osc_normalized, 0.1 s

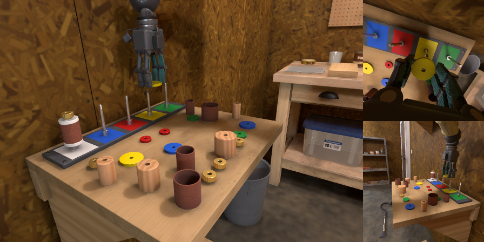R 864 -492 1016, -1 1 -100, -42 -91 0, 53. Base. Camera 631 208 1165, 19 -91 -37, -98 -19 -4

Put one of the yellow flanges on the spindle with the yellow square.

[0.044, -0.021, -0.009, 0.000, 0.000, 0.000, 0.22, 0.000, 0.000, 0.000]
